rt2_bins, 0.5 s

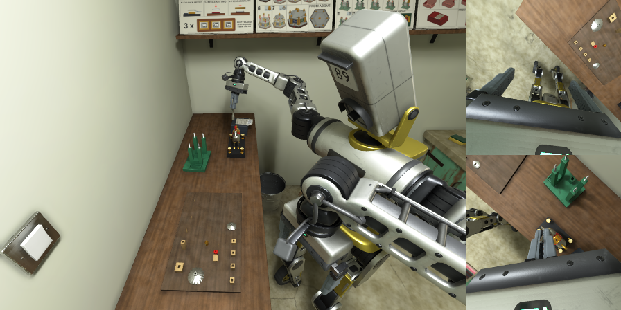R 107 -676 316, 32 14 -94, 40 -92 -1, 4. L 379 140 379, 0 0 -100, 0 -100 0, 110. Base. Camera 596 275 809, -36 -71 -61, -88 47 -3

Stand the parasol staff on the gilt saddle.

0 86 91 80 128 128 122 246 128 128 128 128 128 128 0 128 128 128
